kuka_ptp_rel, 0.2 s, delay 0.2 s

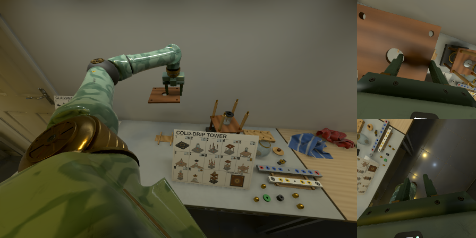R joints 60 91 -23 130 141 -123 83, 335 -395 502, 38 0 -92, 0 -100 0, 34. L joints 108 75 -102 81 119 -106 90, 455 565 373, 11 13 -98, 78 -63 0, 66. Torso joints 457. Base. Head 51 40. Camera 85 66 703, 48 59 -65, 78 -63 0

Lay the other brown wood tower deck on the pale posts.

R: PTP_REL {A1 -0.02, A2 -0.01, A3 -0.02, A4 -0.05, A5 -0.05, A6 0.03, A7 -0.06}
L: GRIP(56.0)
